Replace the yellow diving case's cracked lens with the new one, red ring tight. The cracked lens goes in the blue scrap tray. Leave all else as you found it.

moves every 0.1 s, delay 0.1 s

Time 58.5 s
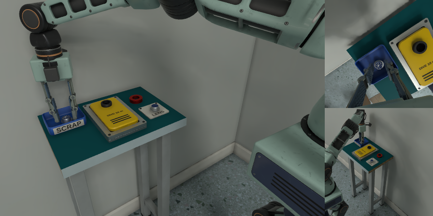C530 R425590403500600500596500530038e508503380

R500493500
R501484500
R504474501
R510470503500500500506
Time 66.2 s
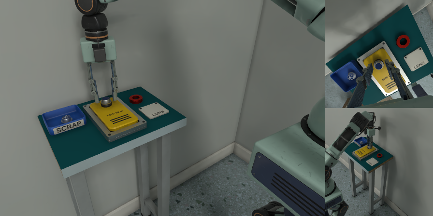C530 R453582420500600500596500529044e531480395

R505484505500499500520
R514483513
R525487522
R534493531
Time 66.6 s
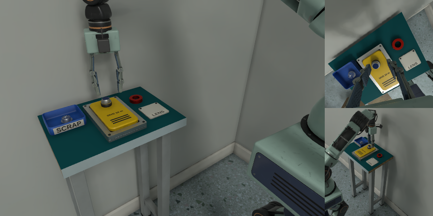C530 R459575425500600500595500530064e537476396

R536501533
R532509530
R524516522
R516521514
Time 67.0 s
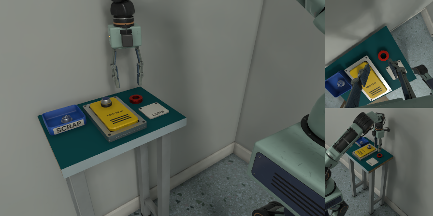C530 R473578438500600500595500530064e546475402

R507520507
R503516503
R501509501
hold
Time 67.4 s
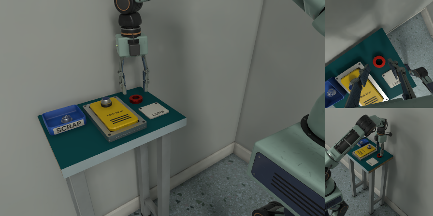C530 R475585440500600500595500530064e546477404

R500501500
hold
hold
R500506500
R501513501
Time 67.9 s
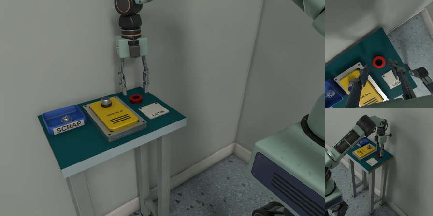C530 R475586440500600500595500530064e546478404

R501516501
R500514501
R500510500
R500506500
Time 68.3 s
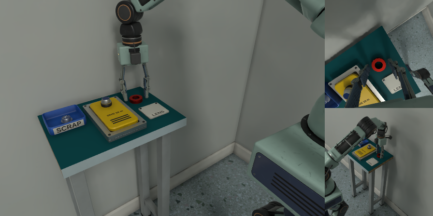C530 R476592440500600500595500530064e545481405

R500502500
hold
R500500500500500500477
hold
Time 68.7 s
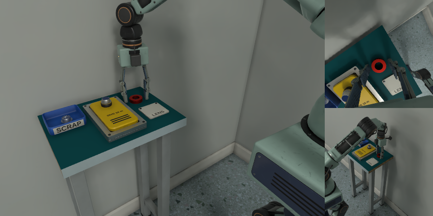C530 R476593440500600500595500530063e545481405

hold
hold
hold
hold
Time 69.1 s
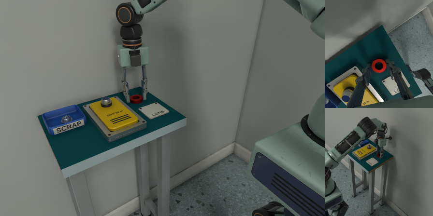C530 R476593440500600500595500530047e545481405

R500500500500500500493
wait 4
R500494500500495500500e505500502
R500487500500490500500
R499478499500487500500
R496471497500485500500
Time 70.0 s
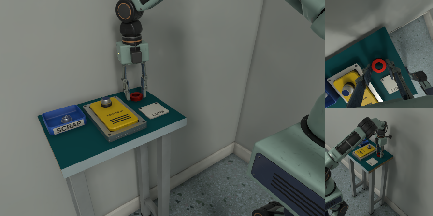C530 R475587440500600500591500542047e547480405

R489466490500483500500
R481467481499483500500
R472478473500483500500
R467490469500483500500
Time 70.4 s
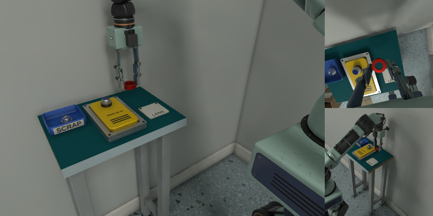C530 R467574433500600500577500564047e545476402

R469499471500484500500
R473502476500484500500
R479505481500483501500
R485508485499484501500
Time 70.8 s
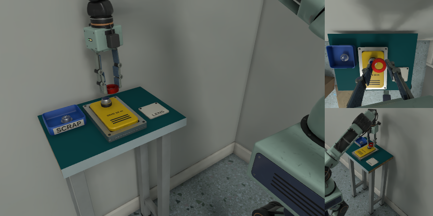C530 R455575422500600500558500581047e536480398

R492508492499486501500
R496506498500489500500
R499504499
hold
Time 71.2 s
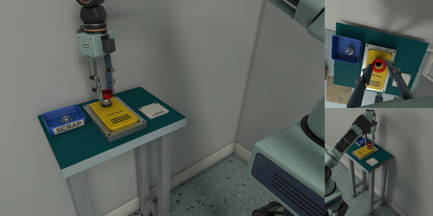C530 R453578419500600500545500589047e534482399

hold
hold
R500504501
R500508501500499500500
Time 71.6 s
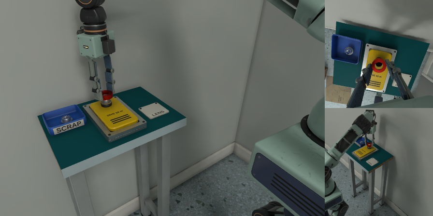C530 R453578419500600500545500589047e534482399

R500509500
R500507500
R500505500
R500504500
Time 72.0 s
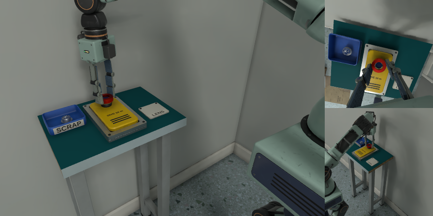C530 R453582420500600500544500590047e534484399

R500504500
R500503500
R500502500
R500502501
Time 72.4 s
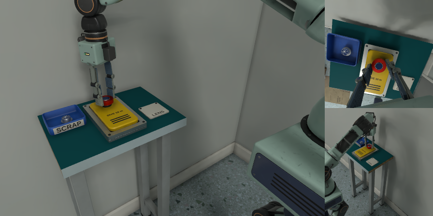C530 R453583419500600500544500590047e533484400

hold
hold
R501500500500520500500
R501500500500541500500
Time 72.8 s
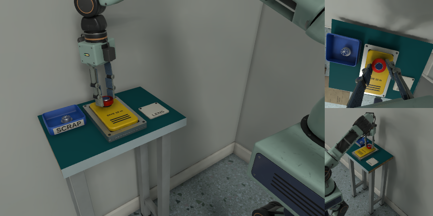C530 R453583419500600500554500584047e533484399

R501501500500551500500
R500501500500554500500
R500501500500555499500
R500501500500554499500
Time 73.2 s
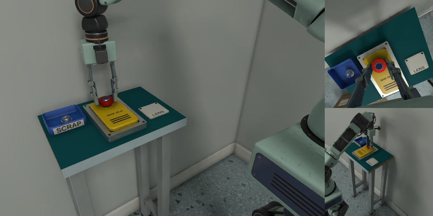C530 R453583420500600500598500520047e531481395

R500500500501555500500
R500500500501554499500
R500500500501555499500
R500500500500555499500e494497492
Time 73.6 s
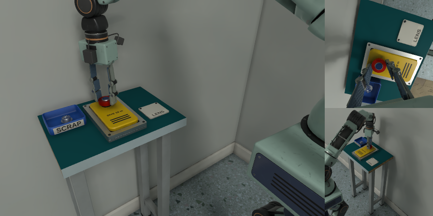C530 R453583419500600500580500440047e528478390

R500500500500554499500
R500500500500555499500
R500500500500555499500
R500500500500554499500
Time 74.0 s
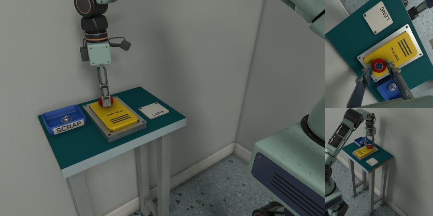C530 R453583419500600500510500401047e525476385

R500500500500554500500
R500500500500555500500
R500500501500555499500
R500500501500555499500
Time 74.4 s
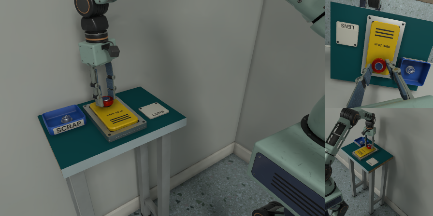C530 R453583419501600499433500425047e522475380

R500500501501554500500
R500500501501554500500
R500500501501555499500
R500500501501554499500
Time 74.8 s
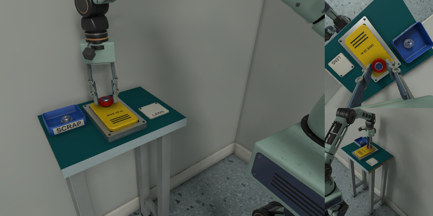C530 R453583419500600499400500499047e519475375

R500500501501554499500
R500500501500554499500
R500500501500555499500
R500501500501555499500
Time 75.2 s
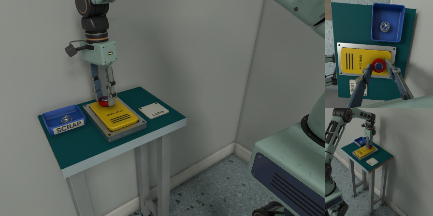C530 R453583419500600499431500573047e515475370

R501501500501555499500
R501501500500555499500
R501500500499555499500
R500500500500554499500
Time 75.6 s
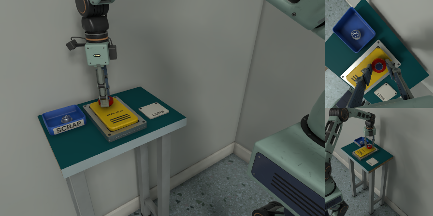C530 R453583419499600500508500600047e512477365

R500501500500549499500
R500501500500542499500
R500500500500525500500
R500500500500508500510
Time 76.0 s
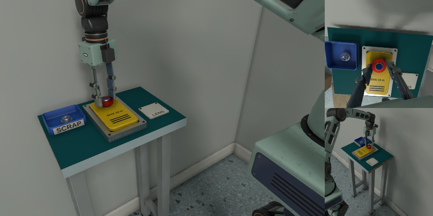C530 R453584419500600500562500579047e510479361

hold
hold
hold
R500500500500497501500
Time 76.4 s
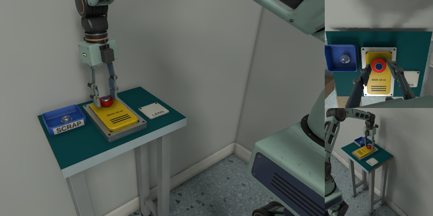C530 R453584419500600500563500578057e509479361

R500500500500480501500
R500500500500462500500
R501500500500452500500
R500500500500448500500
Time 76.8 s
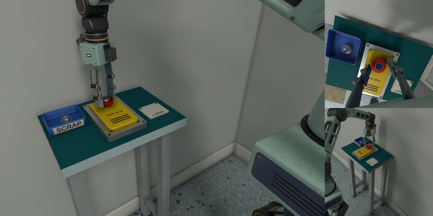C530 R453584419500600500519500598057e512477364

R500500500500445500500
R500500500500446500500
R500500500500444501500
R500500500499445501500
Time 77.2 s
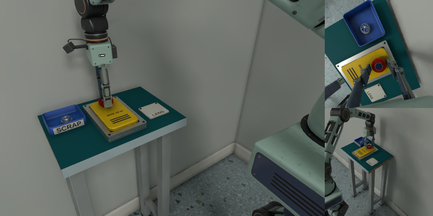C530 R453584419500600500440500580057e515475369

R500500500500445500500
R500500500500445500500
R500500500500446500500
R500500501500446500500
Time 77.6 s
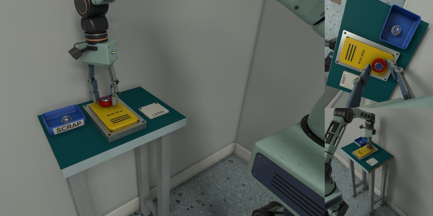C530 R453584419500600500401500510057e518475374

R500500500500445500500
R500500500499446500500
R500500500499446500500
R501500500500446501500
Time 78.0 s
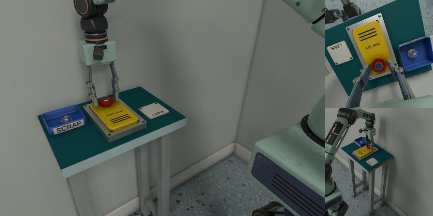C530 R453584420501600500426500433057e521475379

R501500499500445501500
R500500500500445500500
R500501501500445500500
R500500500499445500500
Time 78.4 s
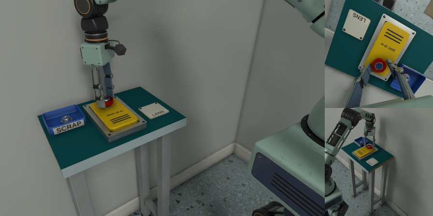C530 R453584420500600500500500400057e524476384

R500500500499445500500
R499500500500446500500
R500500500500446501500
R500500500500445501500
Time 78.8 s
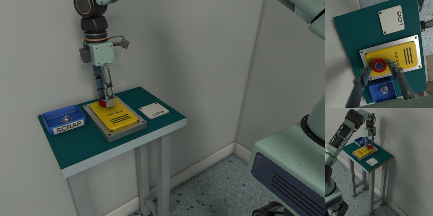C530 R453584419500600500574500433057e528478390

R500501500500446500500
R500501500500445500500
R500500500500446500500
R501500500499445500500
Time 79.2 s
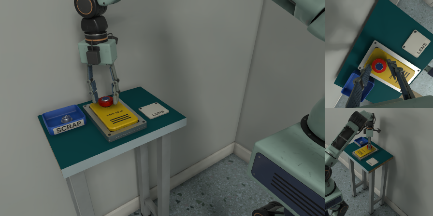C530 R453584420500600501600500509057e530480394

R500500500499445500500
R500500500500446501500
R500500500500451501500
R500500500500459500500
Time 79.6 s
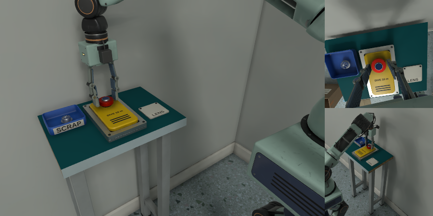C530 R453584420500600500563500578057e533483398

R499500500500476500500
R500500500500492500500
hold
R500500500500500500484
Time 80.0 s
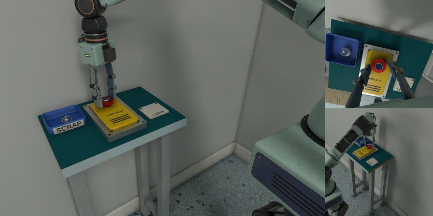C530 R453584420500600500544500590057e533484399

hold
hold
hold
hold
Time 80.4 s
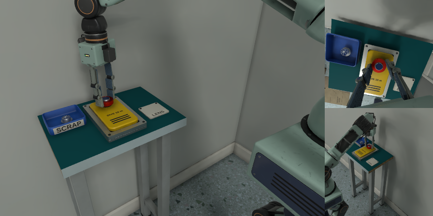C530 R453584419500600500544500590046e533484399

hold
R501500501500500500493
R501500501500500500504
hold
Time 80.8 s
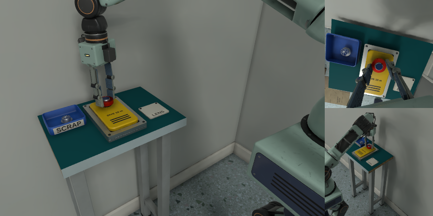C530 R453584419500600500544500590046e533484399

hold
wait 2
R500500501500520500500e499500499
R500500501500541500500
R500501500500551500500
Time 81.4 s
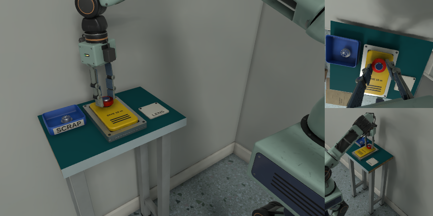C530 R453584419500600500561500579046e533484399

R500501500500554499500
R500501500500554499500
R500500500500554500500
R500500500501554499500
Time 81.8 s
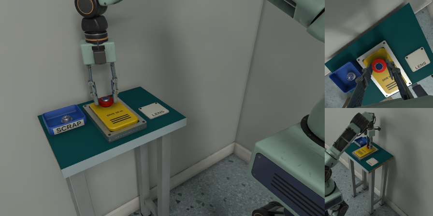C530 R453584419500600500599500510046e530480394

R500500500501556499500
R500501500500555499500
R500501500500554499500
R500501500500555499500
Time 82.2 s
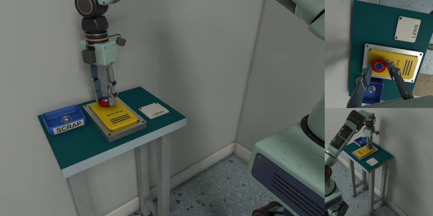C530 R453584419499600500574500433046e527477389

R500501500500555499500
R500501500500555499500
R500501500500555499500
R500501500500556499500
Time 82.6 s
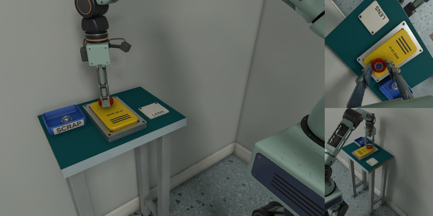C530 R453584419500600500501500400046e524476383

R500500500500555499500
R500500501499555500500
R500500501500555500500
R500501501500556500500
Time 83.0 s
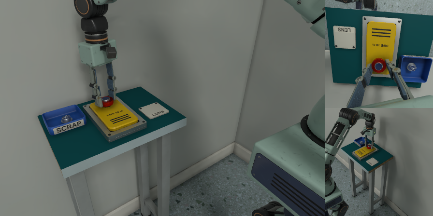C530 R453584419500600500427500432046e521475378

R500501501500555499500
R500501501500554500500e494500492
R500500501500554500500
R500500501501555499500
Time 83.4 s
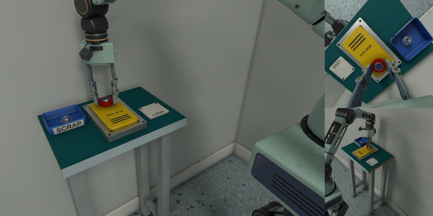C530 R453584419500600499400500509046e518475374

R500500501501555499500
R500500500500555499500
R500500500500554499500
R500501500500555499500
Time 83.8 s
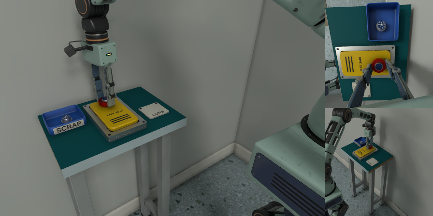C530 R453584419500600499439500580046e515476369

R500501500500555499500
R500501500500555499500
R500501500500554499500
R500501500500550499500
